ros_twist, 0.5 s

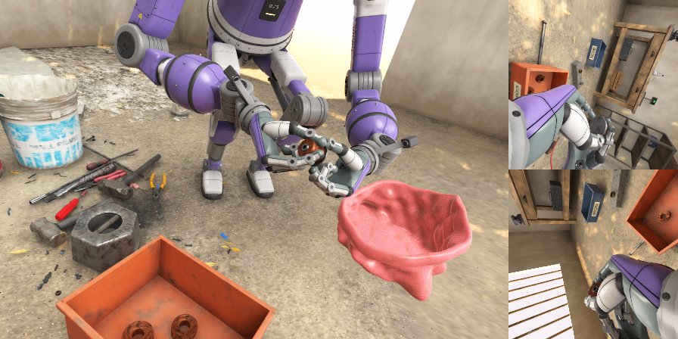R 540 -37 466, 66 68 32, 67 -34 -66, 1, tips 17 35 123, 17 56 123, 6 46 60, -11 43 56. L 527 -21 442, 4 -86 50, -67 35 65, 22, tips 15 -21 124, 15 -72 125, 6 -44 67, -10 -42 60. Camera 881 -257 652, -80 29 -52, 24 96 16

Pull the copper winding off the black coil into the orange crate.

right_twist: {linear: {x: -0.001, y: -0.003, z: 0.001}, angular: {x: 0.00, y: 0.00, z: 0.00}}
right_gripper: {position: 0.000}
right_thumb: {thumb_x: 0.000, thumb_y: 0.000, thumb_z: 0.000}
right_index: {index_x: 0.000, index_y: 0.000, index_z: 0.000}
right_middle: {middle_x: 0.000, middle_y: 0.000, middle_z: 0.000}
right_ring: {ring_x: 0.000, ring_y: 0.000, ring_z: 0.000}
left_twist: {linear: {x: 0.000, y: 0.000, z: 0.000}, angular: {x: 0.00, y: 0.00, z: 0.00}}
left_gripper: {position: 0.018}
left_thumb: {thumb_x: 0.000, thumb_y: 0.004, thumb_z: 0.002}
left_index: {index_x: 0.000, index_y: -0.006, index_z: 0.003}
left_middle: {middle_x: 0.000, middle_y: 0.000, middle_z: 0.015}
left_ring: {ring_x: 0.000, ring_y: 0.002, ring_z: 0.013}
